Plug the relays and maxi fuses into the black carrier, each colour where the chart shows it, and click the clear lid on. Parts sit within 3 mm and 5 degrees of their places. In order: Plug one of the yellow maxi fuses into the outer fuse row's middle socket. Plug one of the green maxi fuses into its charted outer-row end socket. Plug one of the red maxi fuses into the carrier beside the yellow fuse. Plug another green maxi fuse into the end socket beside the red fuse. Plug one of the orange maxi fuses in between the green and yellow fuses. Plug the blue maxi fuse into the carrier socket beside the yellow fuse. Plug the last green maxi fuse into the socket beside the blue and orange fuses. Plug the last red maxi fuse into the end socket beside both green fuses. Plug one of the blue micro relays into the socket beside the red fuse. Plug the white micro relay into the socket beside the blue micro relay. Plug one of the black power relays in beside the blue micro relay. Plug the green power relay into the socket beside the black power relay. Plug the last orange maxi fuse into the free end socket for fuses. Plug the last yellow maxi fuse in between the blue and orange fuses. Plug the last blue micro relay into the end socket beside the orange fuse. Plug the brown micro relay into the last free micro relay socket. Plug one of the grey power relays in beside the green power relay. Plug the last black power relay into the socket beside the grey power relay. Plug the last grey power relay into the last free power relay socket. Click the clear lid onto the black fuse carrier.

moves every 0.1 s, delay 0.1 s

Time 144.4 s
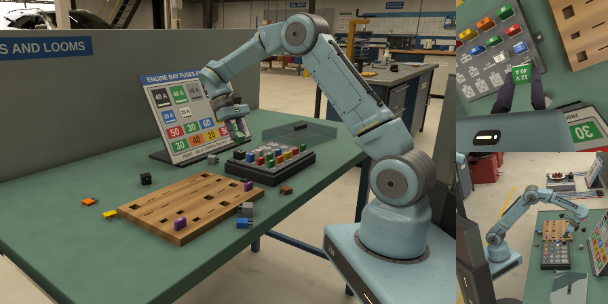C519 R507583514536582456423499436027e548508490

R517506513487488486500
R513515510491491489500e490524517
R507523506495494493500
R503526502
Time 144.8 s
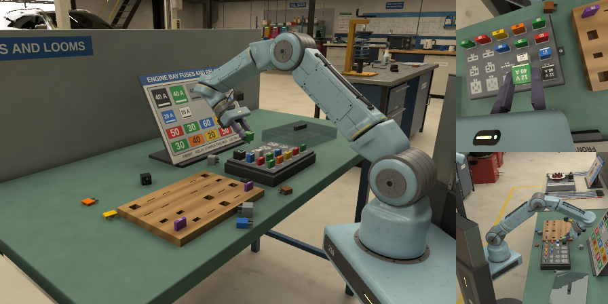C519 R514585520559563450436500424027e543519498

R500518500
R500507500
hold
hold
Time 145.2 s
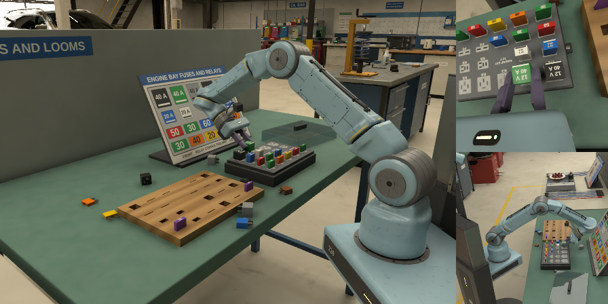C519 R515592520562561450437500422027e541523500

hold
hold
R500502500
R500504500
R500505500
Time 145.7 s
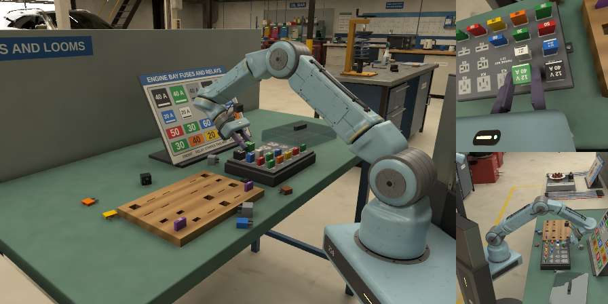C519 R515593520562561451438500422027e541523500

R500505500
R500505500
R500506500
R500507500
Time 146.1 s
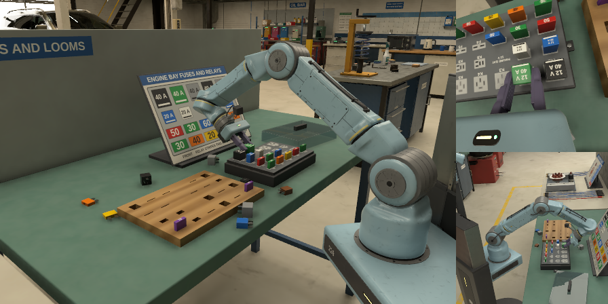C519 R515594520562561451437500422027e540524501

R500508500
R500510500
R500507500
R500502500
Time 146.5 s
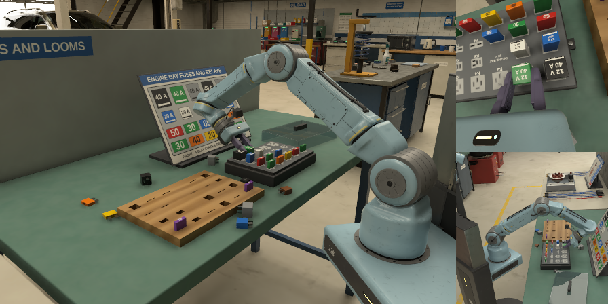C519 R515596520562561451437501422027e539525501

R500499500
R500498500
hold
hold
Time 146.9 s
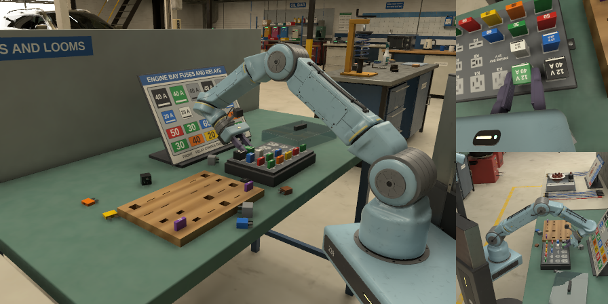C519 R515596520562561450437500422027e540525501

R500500500
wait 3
R500500500500500500510
R500499500500500500509
hold
R500499500
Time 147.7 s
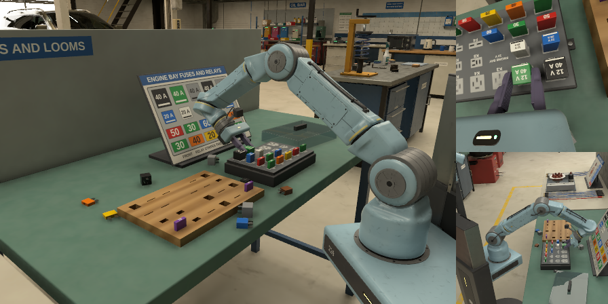C519 R515596520562561450437500422035e540525501

hold
hold
R499498499
R496485501
R492469503
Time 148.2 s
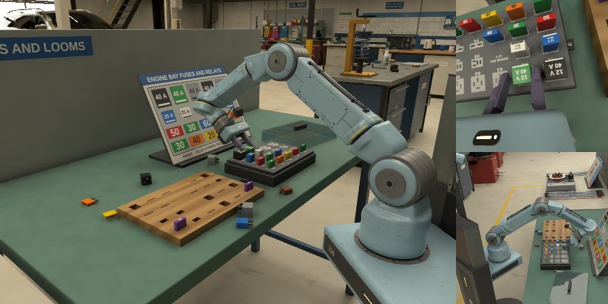C519 R515595520562561450437500422036e540525501

R486465500500503501500
R478471494501508501500
R466485484502514502500
R455498476502518502500
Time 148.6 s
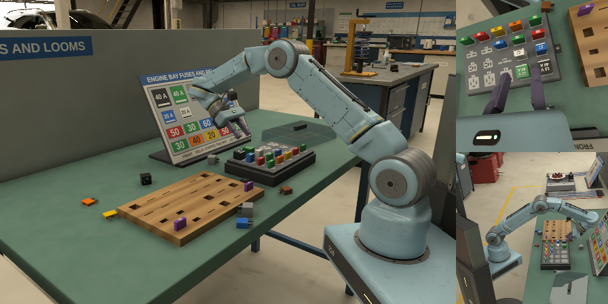C519 R509582520558563448433500426036e539523498

R448504471502521502500
R446505470503523503500
R445505469504524503500
R444505469504524502500
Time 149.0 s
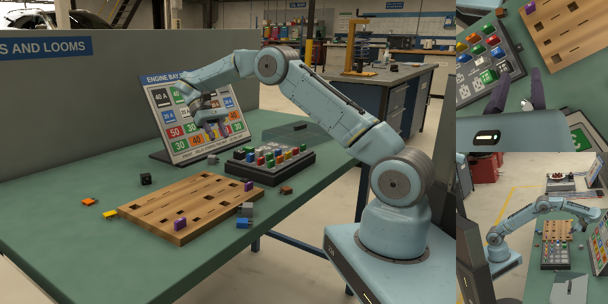C519 R488582508538567436414500448036e531526493

R444506469505524502500
R445506470505524502500
R446505470505524502500
R445505470505525501500
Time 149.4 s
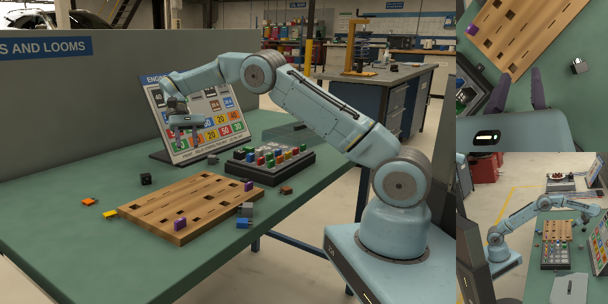C519 R465585495514572432402500480036e522529483

R446504470505524500500
R447505471504524500500
R446506471504524500500
R447505471505524500500
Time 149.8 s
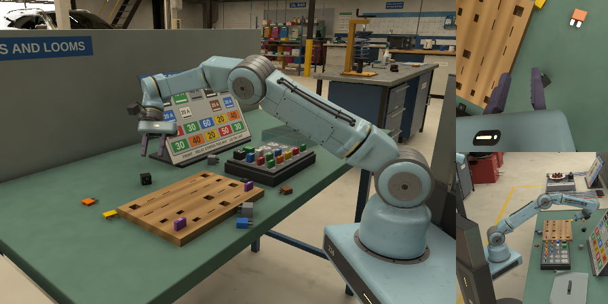C519 R441587482491577437401501516036e514533470

R447505470505524499500
R449506471504524499500
R457512476503520499500
R468518482502515499500
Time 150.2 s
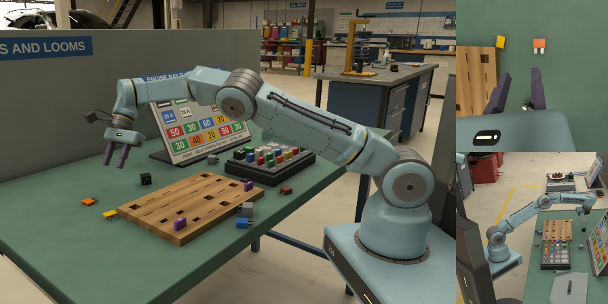C519 R419589469472581449412501548036e507541460

R481523489501509500500
R490524495
R497517498
R499507500
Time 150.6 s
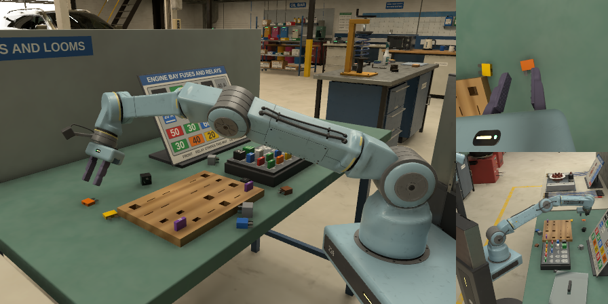C519 R410598463466583455420500560036e503550456

hold
hold
hold
hold
R498507498
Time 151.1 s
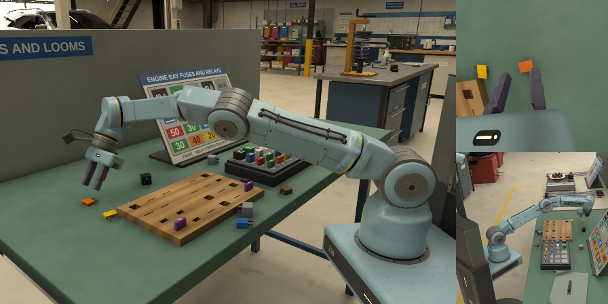C519 R410599463466583455420500560036e503550456

R496515496501501500500
R494520495
R495519495
R497514497
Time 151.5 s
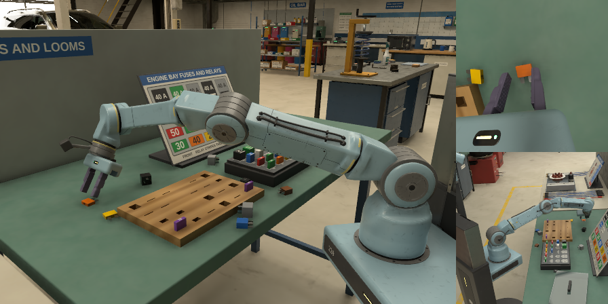C519 R408605462466583456421500561036e502553455

R498507498
hold
R500501500
hold
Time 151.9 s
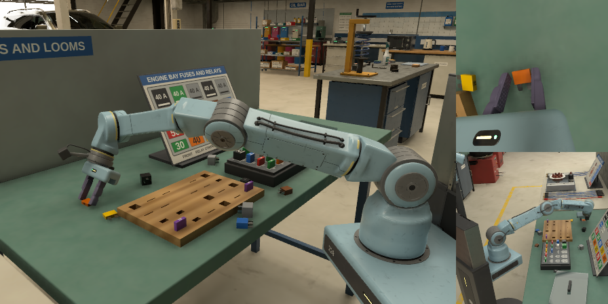C519 R407609461466583456421500561036e501556455

hold
R500500500500500500483
hold
hold
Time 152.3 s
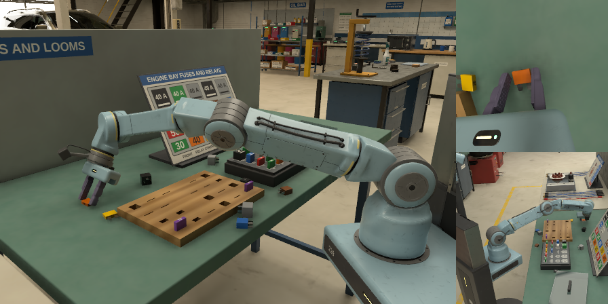C519 R408609461466583456421500561035e501556455

hold
R501498500
R503491501500498500500
R508484503500495500500
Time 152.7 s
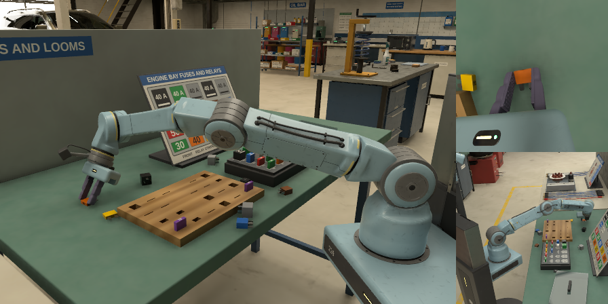C519 R408609461466583456421500561028e501555454

R521485507500488500500
R535490510500481499500
R545495513500475499500
R551497515500471499500
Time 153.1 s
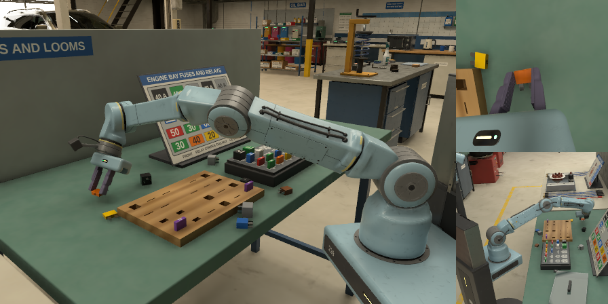C519 R416603463474583451412499547028e504547456

R554497516500470499500e512478510
R555497516500470499500
R555498516500469499500
R556498517501469499500
